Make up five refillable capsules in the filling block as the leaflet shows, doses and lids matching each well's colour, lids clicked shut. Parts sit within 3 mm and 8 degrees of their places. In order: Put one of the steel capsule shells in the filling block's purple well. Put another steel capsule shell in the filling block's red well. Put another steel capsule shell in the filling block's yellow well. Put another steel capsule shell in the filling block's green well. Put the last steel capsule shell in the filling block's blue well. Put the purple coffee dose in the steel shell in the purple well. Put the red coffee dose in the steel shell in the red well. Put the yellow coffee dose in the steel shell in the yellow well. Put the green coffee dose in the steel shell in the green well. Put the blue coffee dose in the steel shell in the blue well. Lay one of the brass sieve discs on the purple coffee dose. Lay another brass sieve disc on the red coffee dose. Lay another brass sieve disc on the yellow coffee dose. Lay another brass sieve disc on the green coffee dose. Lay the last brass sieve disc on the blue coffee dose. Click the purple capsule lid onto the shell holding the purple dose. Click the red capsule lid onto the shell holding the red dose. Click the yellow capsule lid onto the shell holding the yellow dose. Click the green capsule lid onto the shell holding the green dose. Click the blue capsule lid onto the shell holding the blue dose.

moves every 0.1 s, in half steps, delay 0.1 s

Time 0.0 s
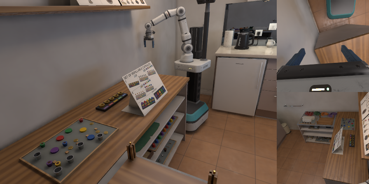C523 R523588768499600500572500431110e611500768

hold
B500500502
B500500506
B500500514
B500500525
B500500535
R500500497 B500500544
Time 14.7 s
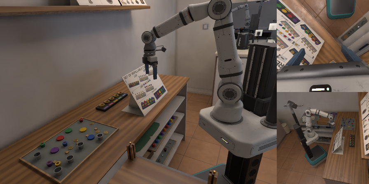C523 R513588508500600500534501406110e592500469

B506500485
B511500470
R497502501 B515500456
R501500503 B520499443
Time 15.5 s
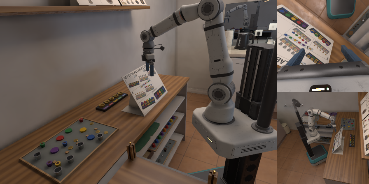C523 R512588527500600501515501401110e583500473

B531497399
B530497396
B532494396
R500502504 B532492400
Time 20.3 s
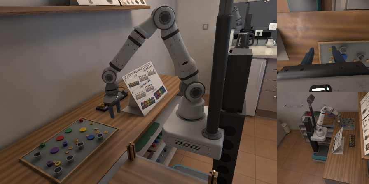C523 R456625459501600501455501410052e527505468

R401516438
R412526446
R438536462
R464538478
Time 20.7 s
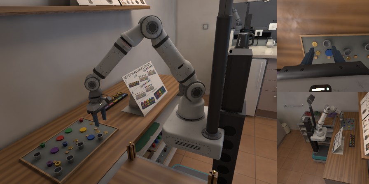C523 R438629447501600500456501410052e512514462

R487526491499500503500
hold
hold
hold
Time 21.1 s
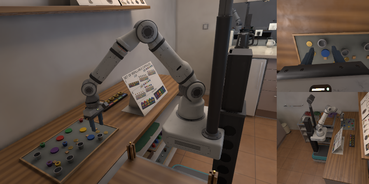C523 R435633445500600500456500410052e507518460

hold
R500518504
R501538506
R500552504
R501550502
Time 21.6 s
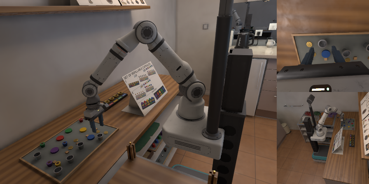C523 R435637446500600500456500410052e505519460

R500546500
R500538500
R500528500
R500518500
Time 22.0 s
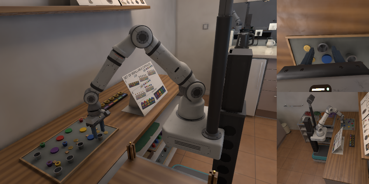C523 R435645446500600500456500410052e500523459

R500510500
R500504500
hold
R500498500500500500479
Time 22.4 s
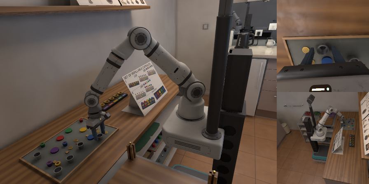C523 R435649446500600500456500410052e499524459

R500500500
hold
hold
hold
R500498500500500500493
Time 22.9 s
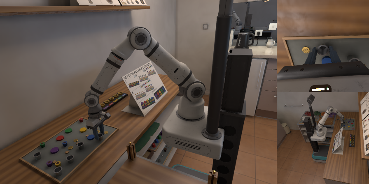C523 R435649446500600500456500410035e499524459

R500496500
R500480500
R501460502
R498434510
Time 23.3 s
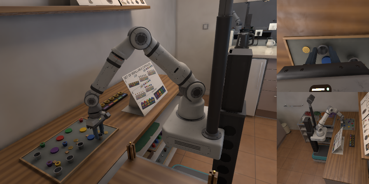C523 R435648446500600500456500410035e500523459

R496422522
R490430552
R487450581500498500500
R482474603
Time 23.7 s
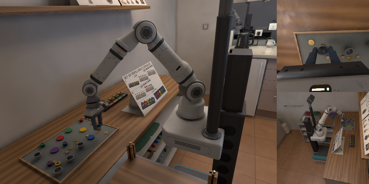C523 R434634451499600500456500410035e506518463

R481488608
R479498609
R478500612
R481502613502498499500
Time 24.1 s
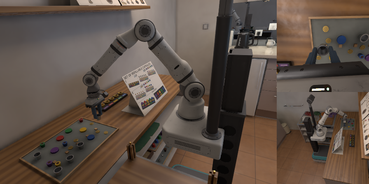C523 R430630472499600500457499410035e506517472

R480500611
R480500611
R480500611500500500500
R480500611
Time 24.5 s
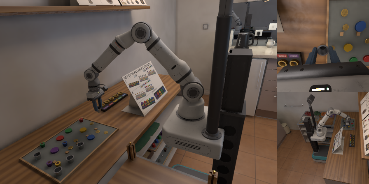C523 R426631494500600500458500409035e502520483

R480500611
R480500611500498500500
R479502609
R481506604
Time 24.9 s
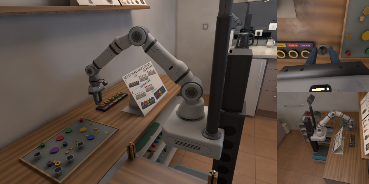C523 R422631517500600499458500409035e499526493

R482510594
R487514572
R492516547
R497512521
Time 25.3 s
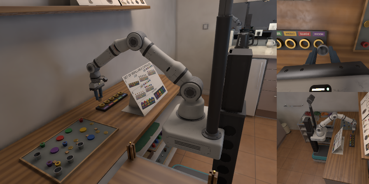C523 R418632536500600499459499409035e495533503

R499504507
hold
hold
hold
R504516500
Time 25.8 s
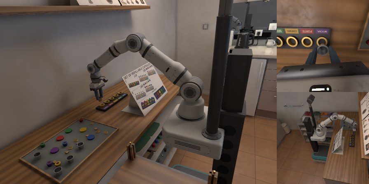C523 R418634538500600500459500409035e494535505

R507534501
R507544501
R504540500
R503532501
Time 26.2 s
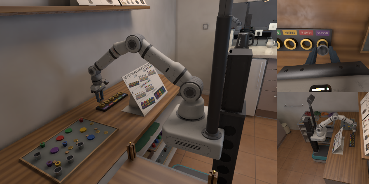C523 R419640539500600500459500409035e493536505

R503524501
R500514500501498502500
R500508500501498502510
R500504500500500500509
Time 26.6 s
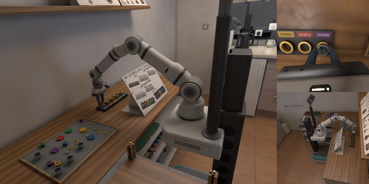C523 R419645539500600500459500409035e492538506

R500502500
hold
R499494498
R501478497
